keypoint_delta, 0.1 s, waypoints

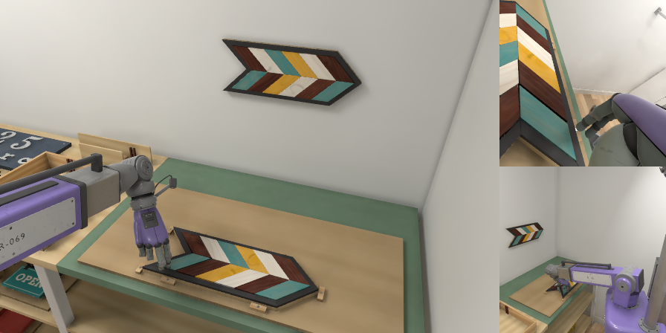R -212 712 705, -2 100 3, 44 4 -90, 50, tips 15 15 122, 24 80 123, 6 80 122, -8 31 78, -18 32 70. Base. Camera 775, 1 53 85, 100 -2 0

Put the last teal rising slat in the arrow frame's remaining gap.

R498488503502503497506498489t500500500i500500500m500500500r500500499l500500501 B500500500
